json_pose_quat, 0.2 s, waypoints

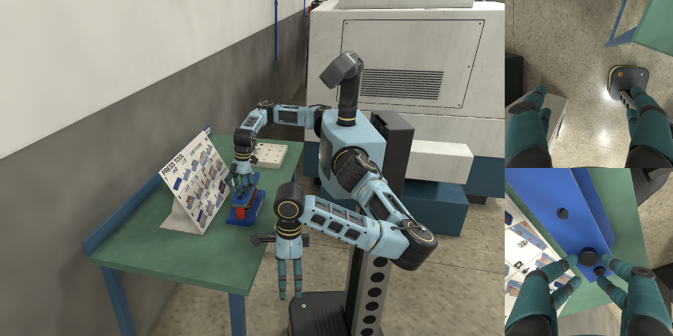R 437 -57 1001, 12 13 -98, -72 69 0, 29, tips 18 -22 131, 19 23 131, -19 20 130, -19 -19 130. L 299 482 1080, 0 0 -100, 0 -100 0, 112, tips 19 66 131, 19 -66 131, -19 -66 131, -19 66 131. Base. Camera 379 1137 1738, 0 -88 -47, -100 1 -3
{"right": {"position": [0.437, -0.057, 1.001], "rotation": [0.083, -0.392, 0.916, 0.037], "gripper": 0.029, "thumb": [0.018, -0.022, 0.131], "index": [0.019, 0.023, 0.131], "middle": [-0.019, 0.020, 0.130], "ring": [-0.019, -0.019, 0.130]}, "left": {"position": [0.299, 0.482, 1.080], "rotation": [0.000, 1.000, 0.000, -0.001], "gripper": 0.112, "thumb": [0.019, 0.066, 0.131], "index": [0.019, -0.066, 0.131], "middle": [-0.019, -0.066, 0.131], "ring": [-0.019, 0.066, 0.131]}, "base": [0.000, 0.000, 0.000]}

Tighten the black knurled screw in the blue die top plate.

{"right": {"position": [0.437, -0.058, 1.001], "rotation": [0.083, -0.391, 0.916, 0.037], "gripper": 0.019, "thumb": [0.018, -0.017, 0.131], "index": [0.019, 0.018, 0.131], "middle": [-0.019, 0.016, 0.131], "ring": [-0.019, -0.016, 0.131]}}
